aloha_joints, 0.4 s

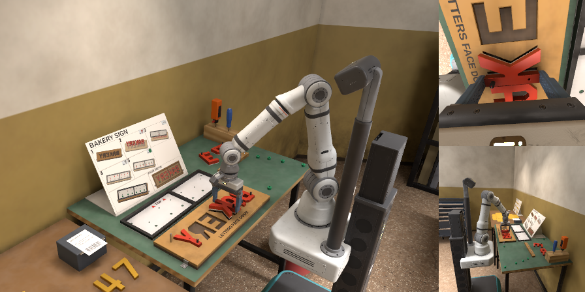R joints -45 8 128 0 44 -45, 328 270 871, 1 0 -100, 100 1 1, 95. Torso joints 373. Base. Camera -340 1349 1762, 49 -74 -45, -82 -58 6
[-0.793, 0.145, 2.226, -0.008, 0.769, -0.780, 0.87, 0.373, 0.000, 0.000, 0.000]

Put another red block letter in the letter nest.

[-0.792, 0.153, 2.227, -0.008, 0.758, -0.781, 0.77, 0.373, 0.000, 0.000, 0.000]
